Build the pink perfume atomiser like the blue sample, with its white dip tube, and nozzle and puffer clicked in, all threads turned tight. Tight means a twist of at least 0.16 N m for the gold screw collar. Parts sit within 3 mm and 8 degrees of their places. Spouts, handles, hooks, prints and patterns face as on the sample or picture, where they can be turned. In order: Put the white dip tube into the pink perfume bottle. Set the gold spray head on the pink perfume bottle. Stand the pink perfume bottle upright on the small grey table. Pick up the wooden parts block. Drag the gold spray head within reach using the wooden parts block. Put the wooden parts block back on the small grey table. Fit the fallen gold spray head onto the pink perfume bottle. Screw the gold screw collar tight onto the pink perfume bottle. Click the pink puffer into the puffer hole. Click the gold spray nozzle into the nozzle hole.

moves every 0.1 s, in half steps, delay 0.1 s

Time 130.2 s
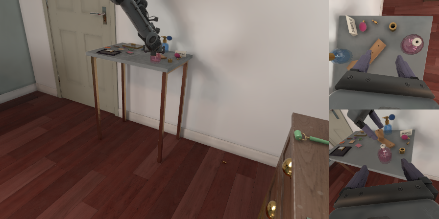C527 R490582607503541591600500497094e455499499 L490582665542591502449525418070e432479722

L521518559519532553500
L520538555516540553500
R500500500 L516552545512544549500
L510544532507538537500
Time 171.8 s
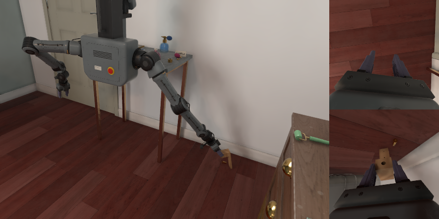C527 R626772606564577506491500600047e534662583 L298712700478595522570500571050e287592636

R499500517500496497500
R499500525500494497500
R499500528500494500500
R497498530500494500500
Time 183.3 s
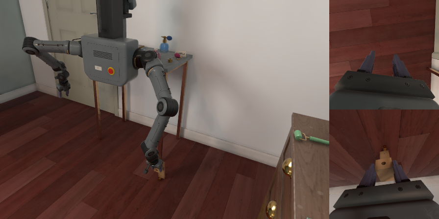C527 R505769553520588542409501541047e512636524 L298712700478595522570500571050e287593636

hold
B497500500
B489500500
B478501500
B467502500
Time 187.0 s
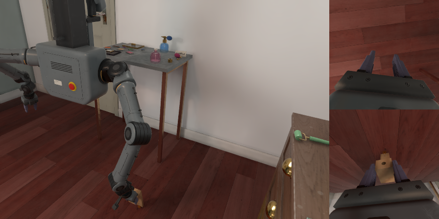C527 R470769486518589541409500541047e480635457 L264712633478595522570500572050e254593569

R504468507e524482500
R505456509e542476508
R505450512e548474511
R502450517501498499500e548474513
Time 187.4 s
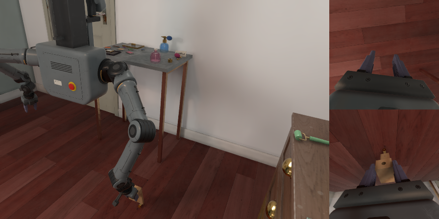C527 R470763487518589541409500541047e486631458 L264712633478595522570500572050e254592569

R496460522500486494500e542488519
R492470527496472490500e539496524
R489480532495466488500e536502527
R486486535495466488500e527506524
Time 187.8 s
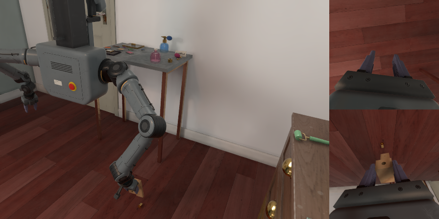C527 R470754491517589541405504531047e496628462 L264712632478595522570500572050e254592569

R487488536495466488500
R486488535495464488500
R486488532495464488500
R487488533495466488500
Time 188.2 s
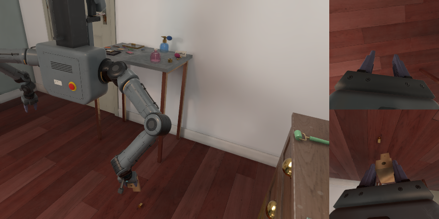C527 R467751500514590541401515500047e502628467 L264712633478595522570500572050e254593569

R486488535495466488500
R486490538496466487500
R486490538496466487500
R484488533498466489500
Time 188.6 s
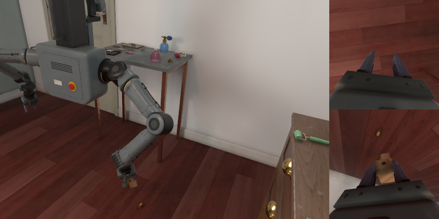C527 R464749508511591540407524473047e503629469 L264712633478595522570500572050e254593569

R487488533498464489500
R486488535496464490500
R487488536496466490500
R487488536498466489500
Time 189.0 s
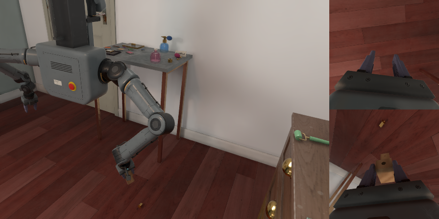C527 R461747515508591539418529451047e505630471 L264712632478595522570500572050e254593569

R484488536498464489500
R484488533496466490500
R486488535498466489500
R486488535499464490500
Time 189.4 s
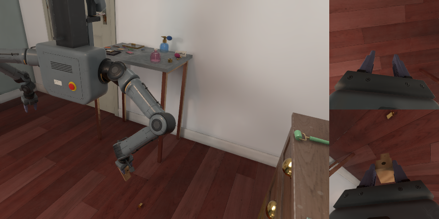C527 R457744523506592538437533430047e506631473 L264712633478595522570500572050e254593569

R486490535499464490500
R486488535499466490500
R486488535499466490500
R486488535499464490500
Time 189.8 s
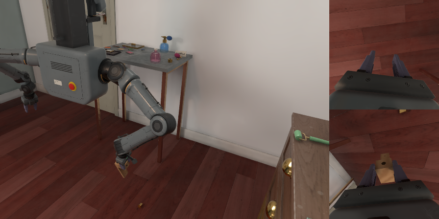C527 R454742530503593538462536415047e507633475 L264712633478595522570500572050e254593569

R486488535499464490500
R486488535499464490500 L504500499499500499522
R486488535499464490500 L526506496494500497500
R487488536500466492500 L550512492490502492500
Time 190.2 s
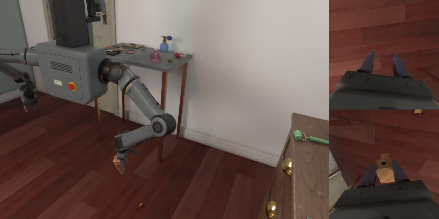C527 R451739539500593536494536407047e507636478 L265712632479595521570500572050e254593571

R487488536500466492500 L570516490485502489500e496516547
R487488536502464490500 L583518487484502488500e499514561
R487488536502464490500 L588516487482502486500e506498589
R484488536500464492500 L587518486479502486500e512496605
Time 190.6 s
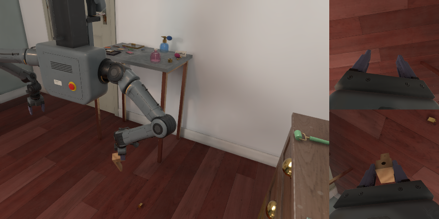C527 R448737546498593536519536408047e507638480 L279715630486598512571502571072e253595579

R484488536500464492500 L587518486479502486500e517506598
R487488536502464490500 L590518486482502486500e520514587
R487488533502466490500 L590518483482504486500e523520579
R486488532500466492500 L589518481481504485500
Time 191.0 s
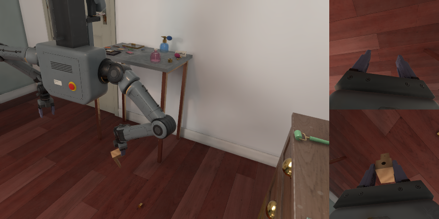C527 R445735554495594535546533418047e508642484 L298719627496600498572505569072e257596601

R484490533500464492500 L586516484481502485500
R487488536503464492500 L586516487482502486500
R486488538503464492500 L588516487484502485500
R486488535503464492500 L590516486482502484500
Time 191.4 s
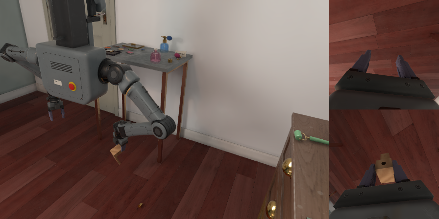C527 R441733561492594534569529434047e508645489 L318723623506598484574506567072e264601617

R487488533503464492500 L588516484482502484500
R487488531502466493500 L581514485485502487500
R491492519502480496500 L550508492490502492500
hold
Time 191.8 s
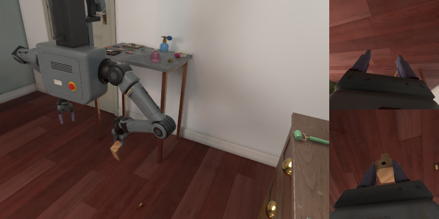C527 R438730569490594533586525456047e508648495 L337727620517594471576506565072e274608631

hold
hold
hold
hold
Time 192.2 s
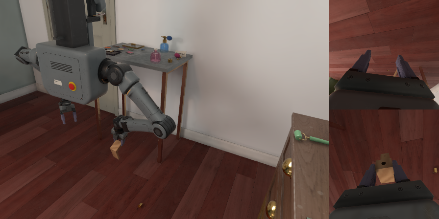C527 R438730570489594533588525459047e508649495 L339727619517594469576507564072e276608632

R503498503 L503500503
L503500503
R500500500
R500500500
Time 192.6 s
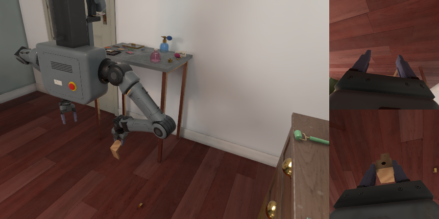C527 R438730570489594533588525458047e508649495 L339727620518594469576507564072e276608632

hold
hold
R495494515500484497500 L538508495492500494500
R487490531502468493500 L576514488485500487500
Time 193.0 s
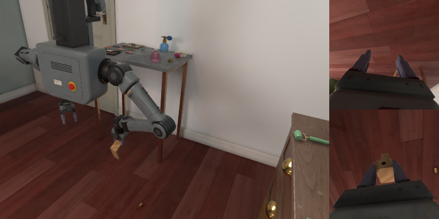C527 R438730570489594533587525458047e508649495 L339727620518594469576507564072e276608632

R488486538503464492500 L593514489484502485500
R488486538503464492500 L591514490484502485500e559534541
R487488536503464492500 L588514487482502484500e561534537
R484490533505464493500e484526533 L586514484482502484500e560536530
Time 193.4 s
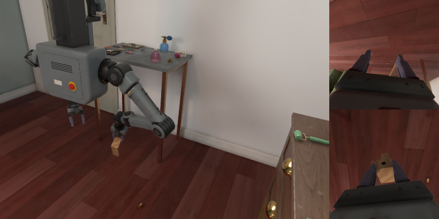C527 R435728578487594532597519483047e508653502 L358730617527587458578506563072e287616641

R481490533505464493500e484526533 L584514483484502485500e558538525
R484488533506464492500e487522539 L587512486484500485500
R487486536506464492500e488520543 L588512487484500485500
R487488536505464493500e487518545 L588514487484502482500
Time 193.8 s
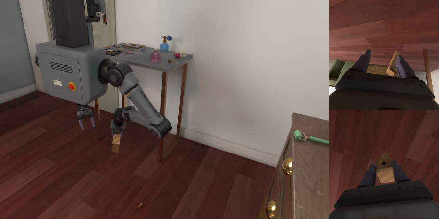C527 R432726585484594531598513511047e505658510 L377733613535577447579506561072e301624647

R487488536505464493500e487516548 L586514487484502482500
R486488535506464492500 L586514487484500485500
R484490533506464492500 L586512487484500485500
R484490530505466493500 L586512487485500484500
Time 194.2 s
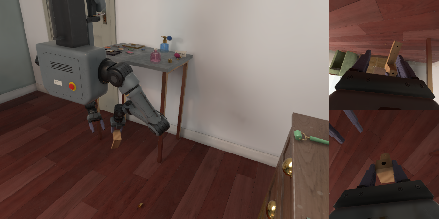C527 R429723593481594530592506539047e502662521 L396736610544564437580504559072e315634648

R490490525503472494500 L586512487485500484500
R493492520503482497500 L584512488485500484500
R497496508501492499500 L566510489488500487500
L544506492492500491500
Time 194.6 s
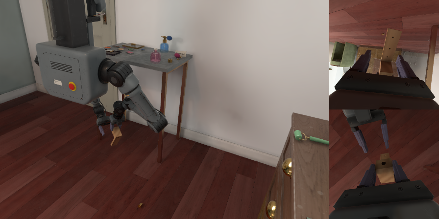C527 R426721599479593529582501557047e500663530 L415739607550550430581501559072e330644645

R499500499500500500500 L520504498
L503502500
hold
hold
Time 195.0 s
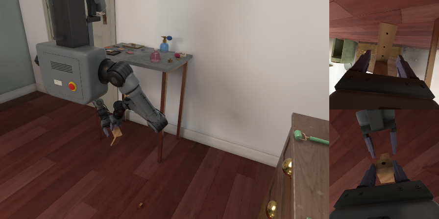C527 R426721599479594528581500558047e500663531 L422740606552545428581500558072e336647643

hold
hold
R500498497 L500500497
L500502497
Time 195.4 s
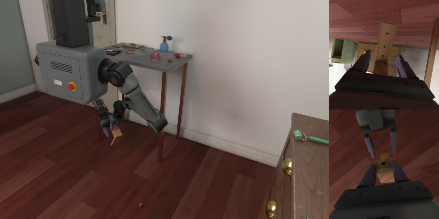C527 R426721599479594529581500558047e500663531 L421740606552546428581500559072e336647643

R499500499
L500500500
hold
hold
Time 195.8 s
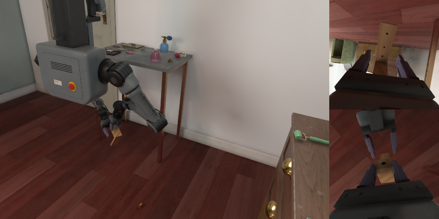C527 R426721599479594529581500558047e500663530 L421740606552546428581500559072e336647643

hold
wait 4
L506506489
L512512478
L518516470499502501500
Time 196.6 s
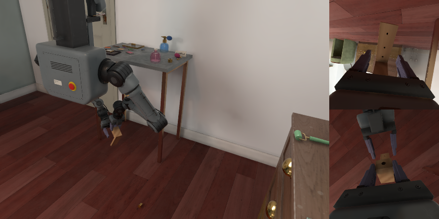C527 R426721599479594529581500558047e500663530 L423741604552546428581500558072e337648642

L521518470
L518516473
L514514479
L509508486
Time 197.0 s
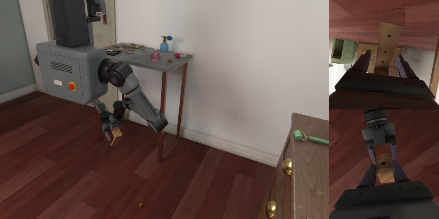C527 R426722599479594529581500558047e500663530 L426745598551545427582501558072e341651640

L505506493
hold
hold
L501500499500500500467
hold
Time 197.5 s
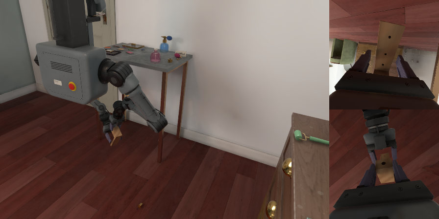C527 R426721599479594529581500558047e500663530 L427746597551545427582501558072e342652638

L500500500
hold
hold
hold
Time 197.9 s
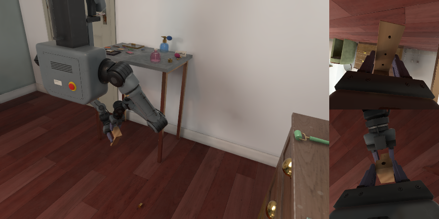C527 R426721599479593529581501558047e500663530 L427746597551546427582501558047e342652638

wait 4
L499500501
hold
hold
R501500499501500499519
L497500500
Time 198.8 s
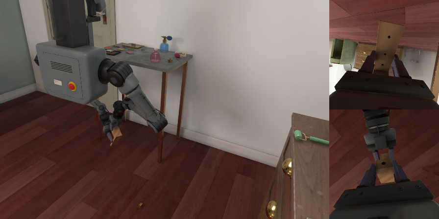C527 R426722599479593529581501558047e500663530 L427746597551546427582501558047e342652638

hold
hold
L499498501
hold
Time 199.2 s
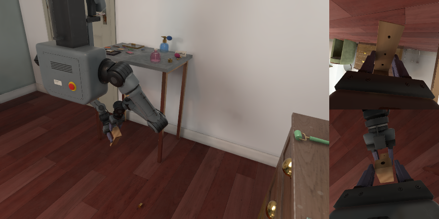C527 R426722599479593529581500558064e500663530 L427746596551546427582501558047e342652638

hold
hold
hold
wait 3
R501490499
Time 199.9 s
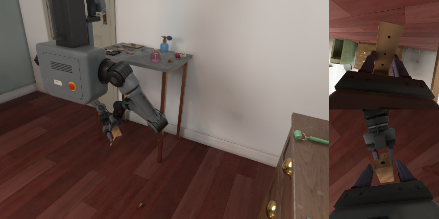C527 R426721599479593529581500558066e500663530 L427746597551546427582501558047e342652638

R505474493
R510462488497500500472
R515460484497504500500e520484525
R518474478494514503500e533472521
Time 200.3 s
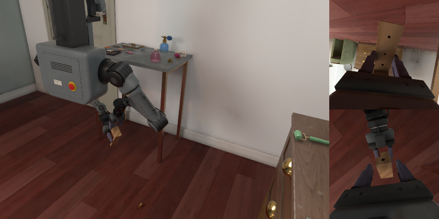C527 R427715597479594528582501558066e501663532 L427746596551546427582501558047e342652638

R521500470490530507500e535472503
R521520467485542511500e524484478 L490496504506504497500
R521528464484544512500e513490461 L467488514516510494500
R519530464485544511500e509494454 L445482526527518491500e466452537
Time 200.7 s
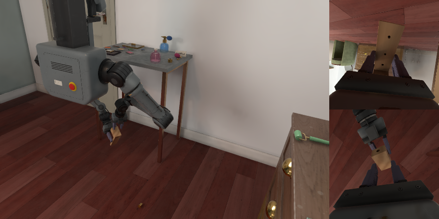C527 R432716590480595525593510536038e507658532 L426745597550548428583497556047e341652639

R517530468485546511500e506494454 L429476538536524489500e457438545
R518530470484546509500e505492455 L424472542537528488500e453434543
R521528470484544509500e499496449 L423472540536530489500e456434535
R521528467485544508500e498496448 L426474538536530489500e460434531
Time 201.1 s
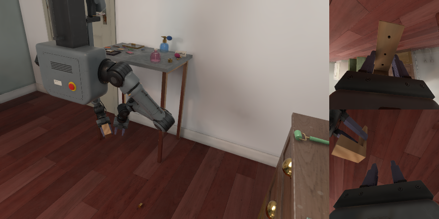C527 R436723583481596521598519500038e509656521 L410740606542563434591477536047e331639648

R523530463485546508500e502492455 L425474536536532489500
R521530464485546508500 L423474538534534493500e455444516
R521530467486544505500 L423474540533536494500e450452508
R521530470486544505500 L423472540531538496500
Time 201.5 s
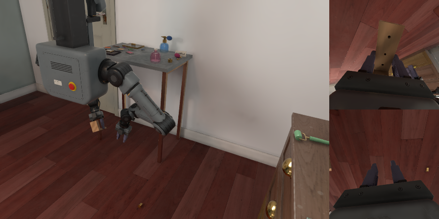C527 R441729575482597516590523463038e509654511 L393734614532577445593464504047e321625654

R521530467486546505500 L423472540531538496500e450458499
R521528467486546505500 L426472541529538496500e448462493
R520528466486546505500 L423472538527540500500e450470489
R521530464487546504500 L423472540527542500500e451468488
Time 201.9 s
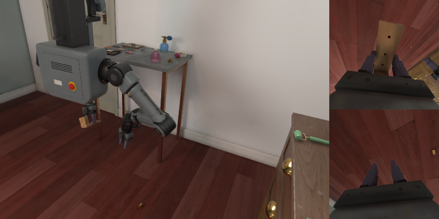C527 R446736568482598511570520432038e509652504 L376728623520588457588465467047e310615654

R521530467486546502500 L424472542525542501500e450472484
R521530467486546502500 L423472540525542504500e454472482
R520530468486546502500 L422472542524544505500e454476480
R521530467486546502500 L423470543522544507500e454478477
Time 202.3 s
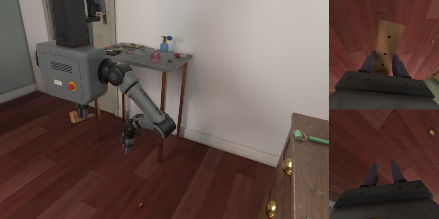C527 R451744559484598506537512408038e509650497 L357721633505596474568478430047e296607649

R520528466486546502500 L422470542519544509500e460480477
R521528467487546501500 L424470542518544511500e466474480
R521530467487546498500 L423470540518544511500e464474476
R521530467487546498500 L433472537515540511500e462492470
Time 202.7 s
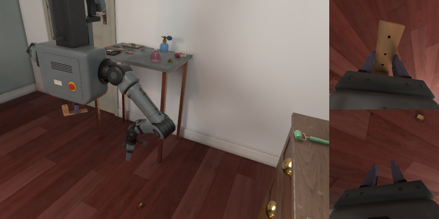C527 R455749552484599502506503400038e508648494 L342715641494599487545491411047e289603645

R519528467487546498500 L449480527511530509500
R521528467487546498500 L469488517505516506500
R521530467487546498500 L490494507503506503500
R523528468487546498500
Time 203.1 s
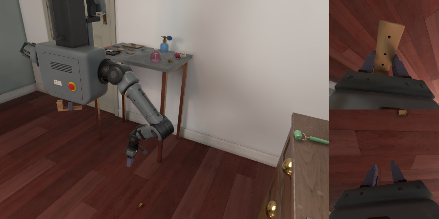C527 R460756545485599498470493405038e506648490 L332712646487599496527500404047e282602639

R523528468486546497500
R521530467486546497500
R517530465487546495500
R521528467489546494500
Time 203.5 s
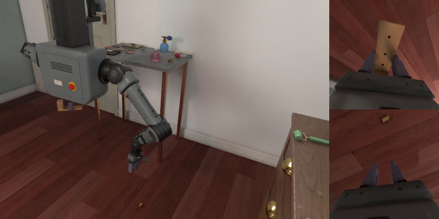C527 R465763537486599493438485423038e503648487 L332712646487599497527500404047e282602639

R521528467489546494500
R521530467488546492500
R521530467486546494500
R520528468489546494500
